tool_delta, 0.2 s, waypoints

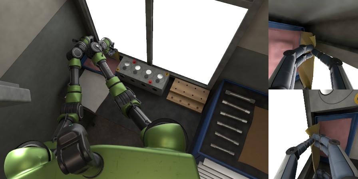R -225 1098 825, 17 93 33, -41 37 -83, 0, tips 0 -5 146, 12 6 148, -12 8 147. L -367 1099 896, 13 78 62, 35 -62 70, 0, tips 0 4 142, 12 -8 144, -12 -7 144. Base. Camera 1247, -6 90 44, 100 7 0

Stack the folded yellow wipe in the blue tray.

R500522517500500500500t500524486i500479490m500481491 L499474509501500500500t500488494i500511495m500510496 B499500500
